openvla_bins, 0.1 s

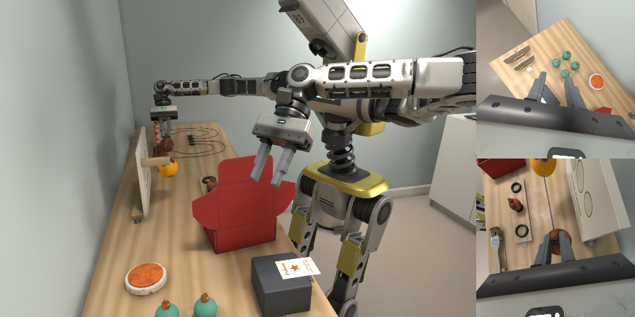R -298 -99 1323, 14 96 -26, -98 9 -20, 16. L 53 35 609, -38 90 -20, -79 -21 57, 36. Base. Camera 585, -1 -93 -36

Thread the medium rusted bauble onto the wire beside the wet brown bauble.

128 129 126 128 128 128 0 128 128 128 128 128 128 83 128 128 128
